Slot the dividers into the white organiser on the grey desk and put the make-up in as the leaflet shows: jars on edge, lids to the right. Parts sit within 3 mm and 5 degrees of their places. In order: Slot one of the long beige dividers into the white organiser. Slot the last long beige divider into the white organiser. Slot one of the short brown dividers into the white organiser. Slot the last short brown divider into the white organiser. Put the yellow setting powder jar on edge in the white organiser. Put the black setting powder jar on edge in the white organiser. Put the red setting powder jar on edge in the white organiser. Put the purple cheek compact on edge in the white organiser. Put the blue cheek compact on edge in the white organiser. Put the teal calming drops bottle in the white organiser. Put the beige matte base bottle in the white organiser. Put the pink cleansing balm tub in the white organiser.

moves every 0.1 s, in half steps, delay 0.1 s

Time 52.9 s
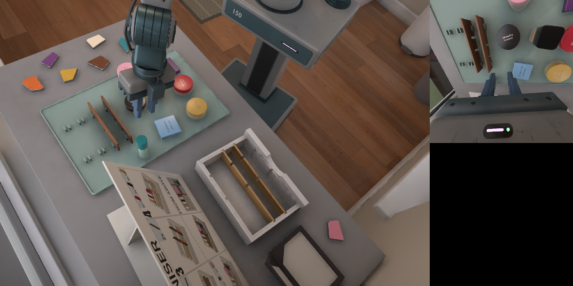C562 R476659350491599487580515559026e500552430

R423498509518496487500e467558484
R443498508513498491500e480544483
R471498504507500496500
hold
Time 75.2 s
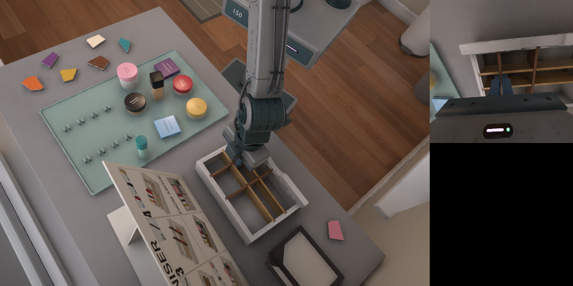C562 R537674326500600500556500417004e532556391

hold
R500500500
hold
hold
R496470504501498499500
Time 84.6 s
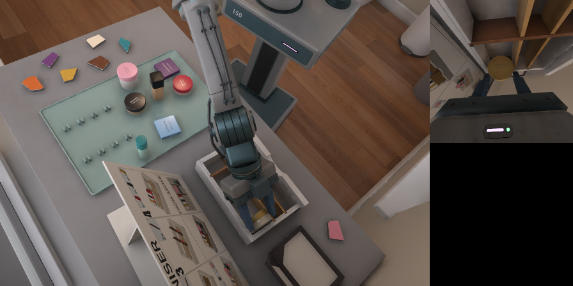C562 R548664288539571442583499555052e502586398

R500506500
hold
hold
R501500501500500500514
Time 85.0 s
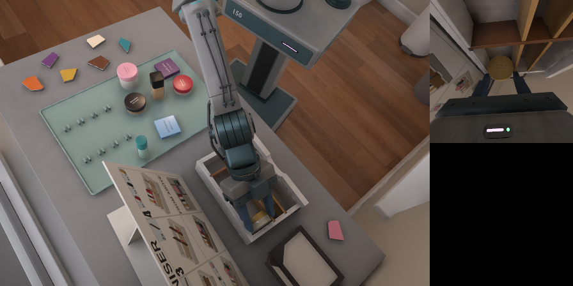C562 R548666288539571442583499555052e502586398

R500500500500500500504
R500500500
hold
hold
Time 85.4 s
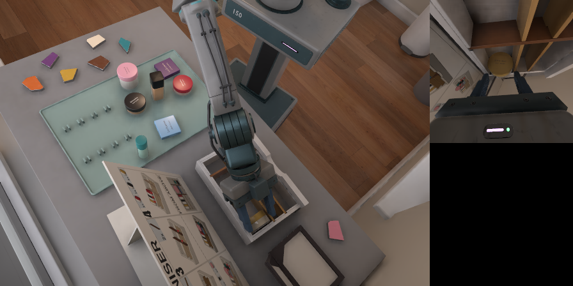C562 R548666288539571442583499555056e502586398

hold
hold
R494476505501502501500
R487454512504508502500
R472456522510518505500
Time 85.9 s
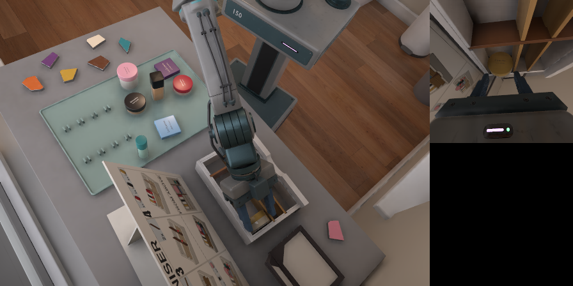C562 R547664288539572442584499555056e502585399

R455474534517526507500
R449480539519530507500e531418518
R446480542519530507500
R446482542521530508500
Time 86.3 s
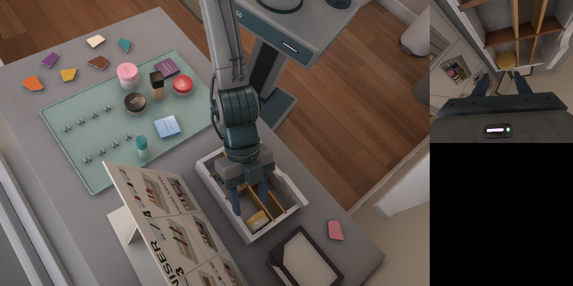C562 R539657295525579444592498539056e507567402

R448482541521532508500
R448482541519532510500
R446486545518530508503
R445490546512532505500
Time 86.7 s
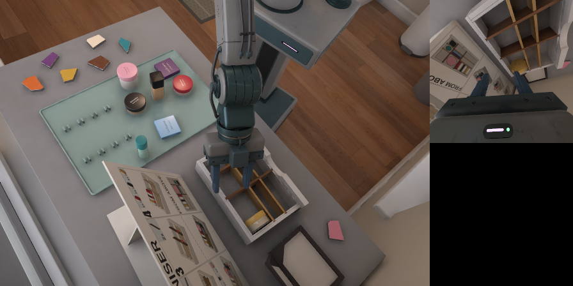C562 R527653304508588453599500516056e516553405

R443492545507536502504
R442496546503538500500
R440498547500538500504
R439500549500536500500
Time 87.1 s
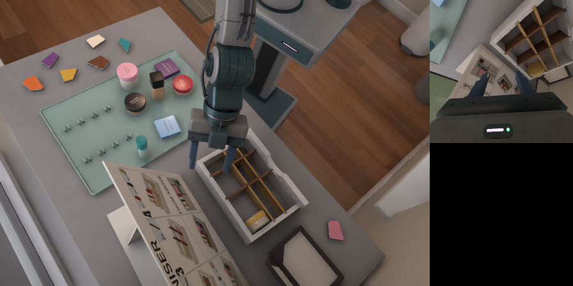C562 R515652314494591458599502490062e522545409

R440500547500536500500
R442500549500536497500
R443500547502536496500e499488517
R445500546502534490500e480498523
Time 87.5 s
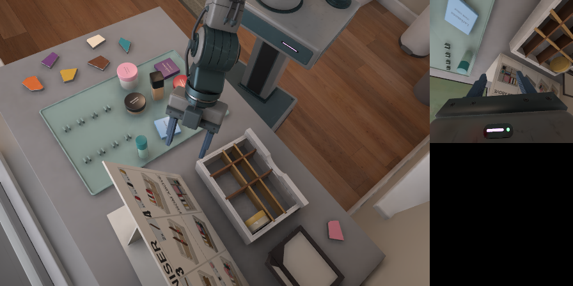C562 R502652324484591461593501463066e527540412

R446500545501532483505e468502531
R449502545501532480500e461506534
R450502546503532479500e461508534
R453502544501530480497
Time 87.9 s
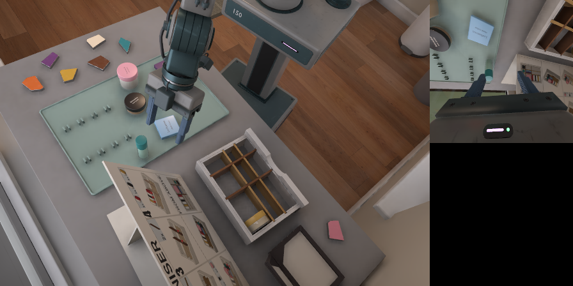C562 R490652334484593467580492441071e521540418

R454502541501530480500
R458504540504528478500
R464508537507524475500
R468510533512520474500
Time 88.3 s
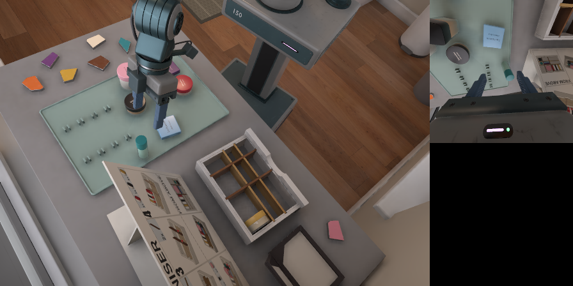C562 R481652344492595471563482424068e513542425

R475514530516516473500
R480516526517514471500
R480516526519514470500
R480514526518514469500
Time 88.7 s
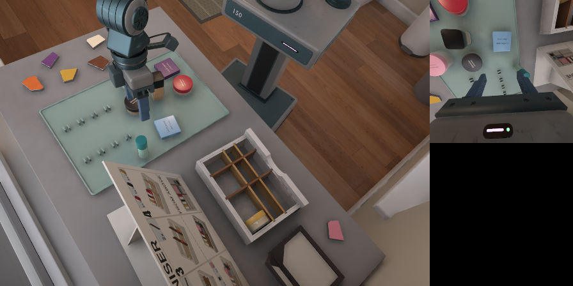C562 R475655350509598482548479415068e505549426

R481514524518514469500
R481514524517514471500
R481514524517514471500
R483514526516514470500
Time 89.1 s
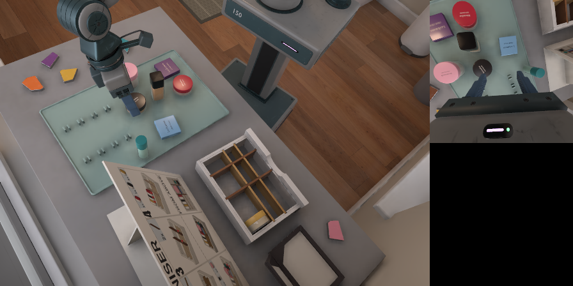C562 R471658356530595492534482408068e497560425

R481512524518514469500
R481512524519514470500
R483512523517514471500
R482512522517514471500
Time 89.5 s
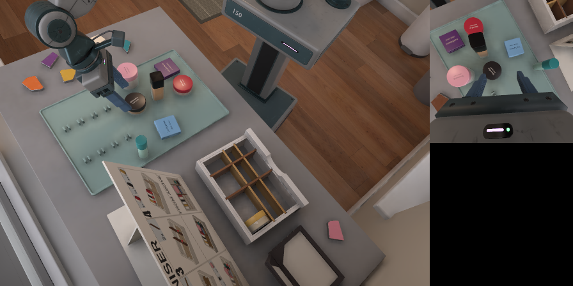C562 R467660361551586500520489403068e491574422

R482510522517514471500
R486508518514512477500
R491506514508508482500
R497504508505504490500
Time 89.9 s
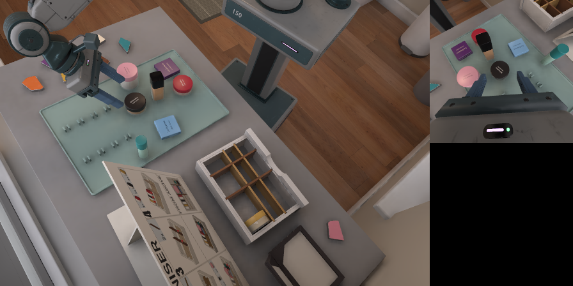C562 R463662365567574504508498400068e487591418

hold
hold
R500500500
R500502500
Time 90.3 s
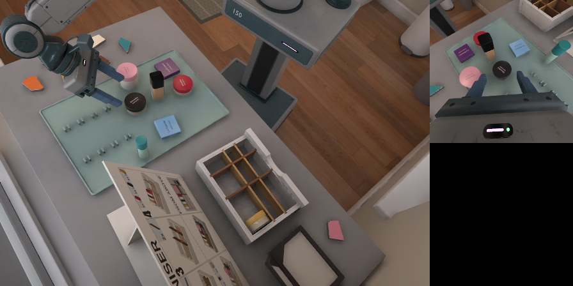C562 R462663366570571504506500400068e486595417

R507520499
R511538498501500499500
R513544499
R510538499
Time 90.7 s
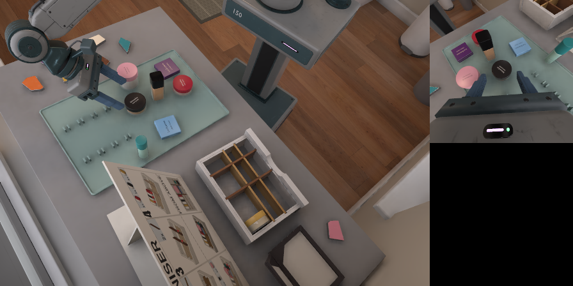C562 R464667366571571505506500400068e486597417

R508532501
R508530501500500500503
R506522500
R503510500500500500496
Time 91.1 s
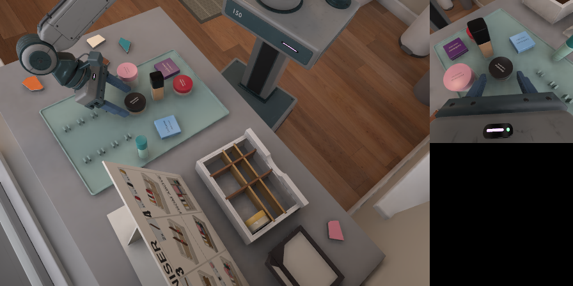C562 R466675366571570505506500400071e486600417

hold
hold
R500500500500500500477
hold
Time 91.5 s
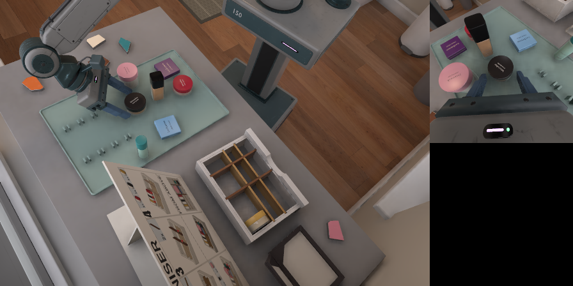C562 R466676366571570505506500400067e486600417

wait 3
R500500500500500500490
hold
hold
R501470499499500501500
R502444496497498505500e498450515
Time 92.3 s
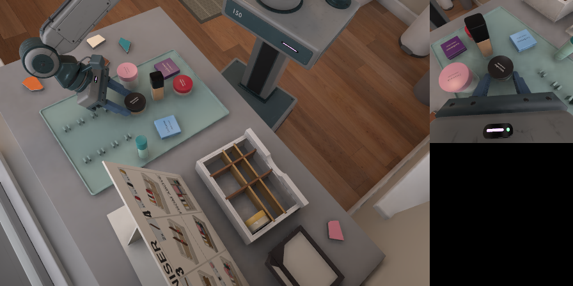C562 R466676366571570505507500400050e486600417

R504446489492492515500e505432514
R505466482489488523500
R506474476487486530500
R506474476485484532500
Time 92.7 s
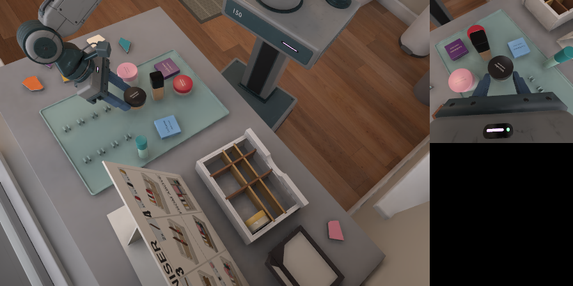C562 R467666363561579504513495401050e487587419

R506474476485484532500
R507474475484486530500
R506472473484486530500
R504470475485486532500
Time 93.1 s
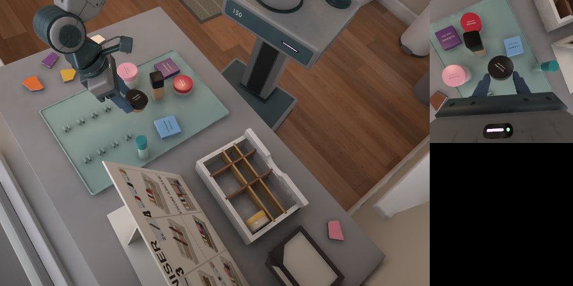C562 R469661358540592500527488404050e493570421

R504472475485484532500
R506472473485484532500
R506470473484486530500
R506470473484486530500
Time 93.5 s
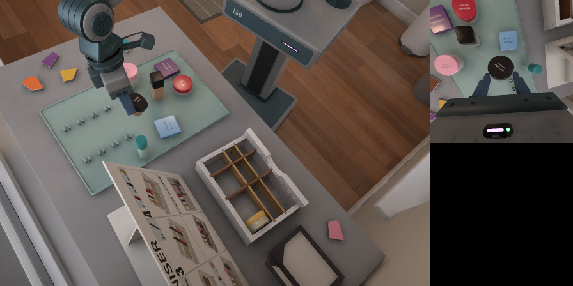C562 R469655352518598492541486410050e500557422

R506470473485484532500
R506470473485484532500
R507468472484486530500e538460509
R507468472484486530500
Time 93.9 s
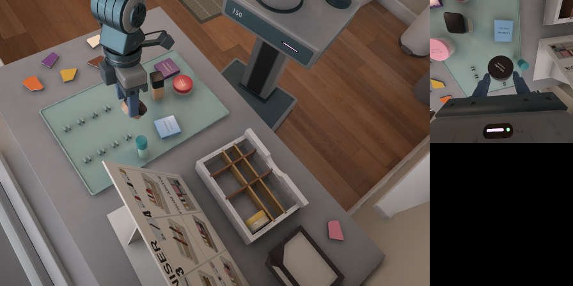C562 R471648346496598482554487417050e509546423

R507468472485486532500
R513470470487484530500
R522476467490480525500
R531482462493474519500
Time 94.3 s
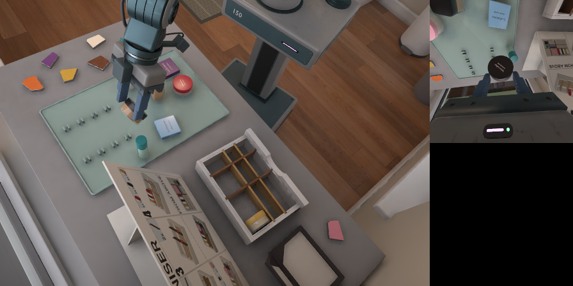C562 R473642340477593470566492425050e518539424

R542490457499470514500
R552496454505466512500
R557500453505464509500
R558500451504464507500
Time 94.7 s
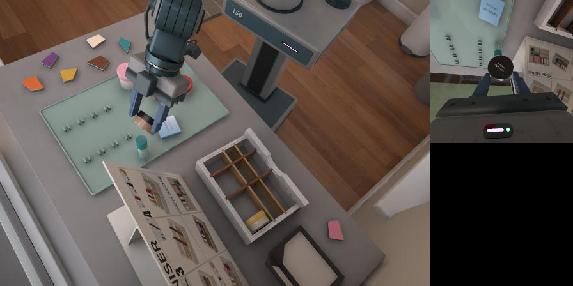C562 R483640330476590464582500443050e523537420

R558500454503464503500
R560500453501462501500
R558500454500462500500
R560498453499462499500e471528491
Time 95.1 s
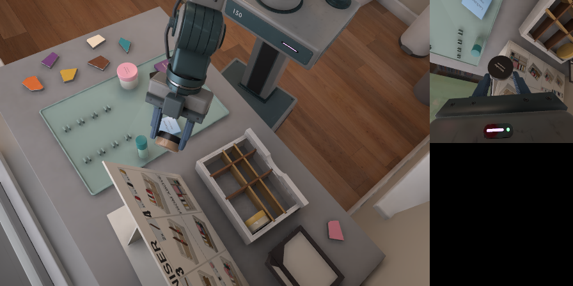C562 R495640320484590460595503469050e522540417

R561500451500464497500
R558500454500464497500
R561502457499462499500
R561504460496462498500
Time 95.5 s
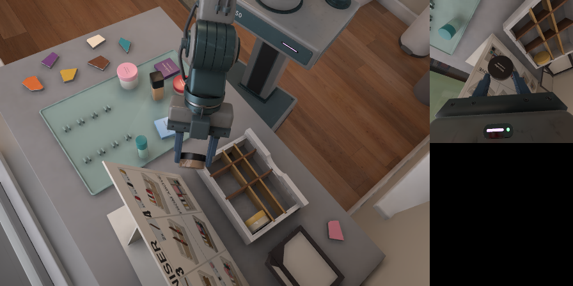C562 R509640310498590457600501496050e517546414

R562506464490466495500
R561510470483468493500
R561512475481468493500
R561512478479470492500
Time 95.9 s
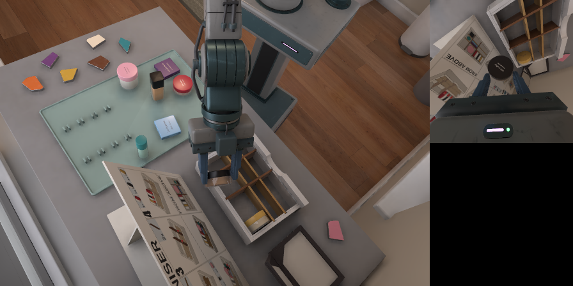C562 R522642302512586451597499522050e512553411

R561514478479470492500
R561512478481468493500
R561514481481468493500
R556516482481472493500
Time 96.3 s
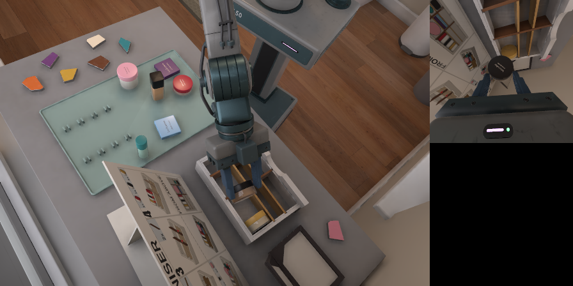C562 R536645297530577443589498545050e504562410

R539528487488480495500
R522536494493490498500
R509526498
hold
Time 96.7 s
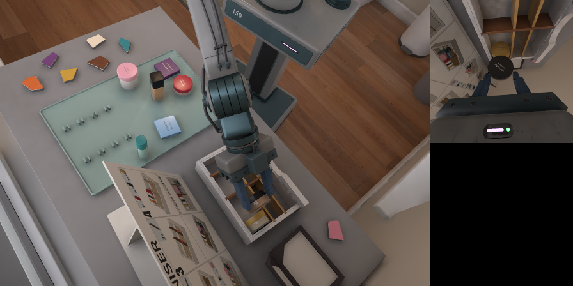C562 R543651295539571441583500556050e499574408

hold
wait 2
R500502503
R498504507501498499500
R498506507
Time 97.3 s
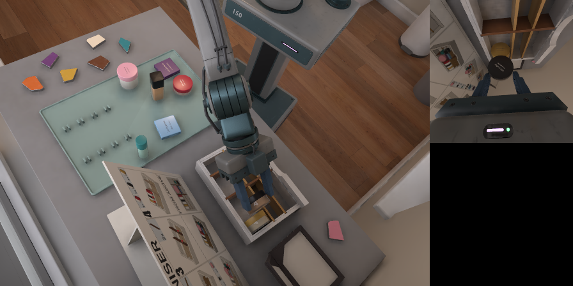C562 R543651295539571441583500555050e499574407

R497508503
R500510500
R500510500
R500510500
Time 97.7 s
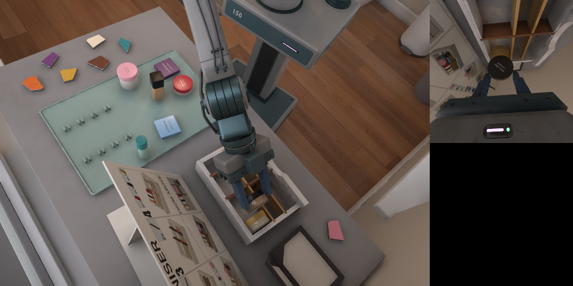C562 R543653296540571442583500556050e498576408

R501510499
R503510495
R503508495
R503508497
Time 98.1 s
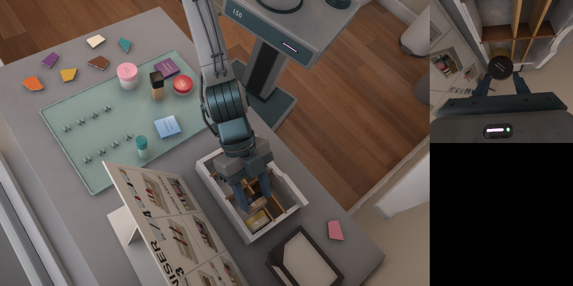C562 R543655295540571442583500556050e498577407

R501508499
R500510500e496512498
R500510500
R500510500
